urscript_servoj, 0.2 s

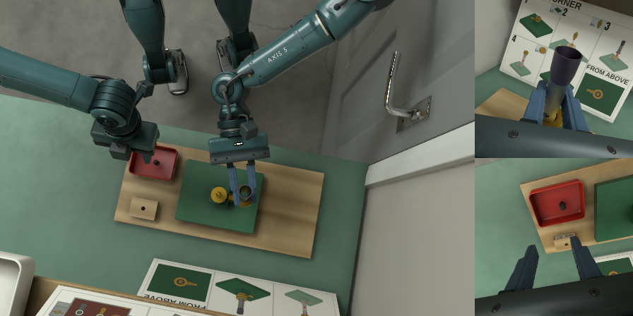R joints 106 37 -115 102 -95 73 -90, 503 -181 149, 22 -11 -97, 41 91 -1, 45. L joints 90 15 -115 91 6 -66 -69, 641 17 183, 96 -9 -26, -10 -100 0, 21. Torso joints 397. Base. Camera 683 -13 1016, -14 4 -99, 23 97 0
servoj([1.8534, 0.6423, -2.0076, 1.7881, -1.6648, 1.2697, -1.5714]) # right
rq_move(152) # right
servoj([1.5740, 0.2701, -2.0087, 1.5887, 0.1023, -1.1493, -1.1994]) # left
rq_move(207) # left
set_torso([0.397])
set_base([0.000, 0.000, 0.0000])

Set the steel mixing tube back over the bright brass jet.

servoj([1.8555, 0.6418, -2.0065, 1.7881, -1.6628, 1.2716, -1.5717]) # right
servoj([1.5595, 0.1726, -2.0017, 1.5547, 0.1277, -1.2097, -1.1946]) # left
rq_move(233) # left
set_torso([0.396])
set_base([0.000, 0.000, 0.0005])
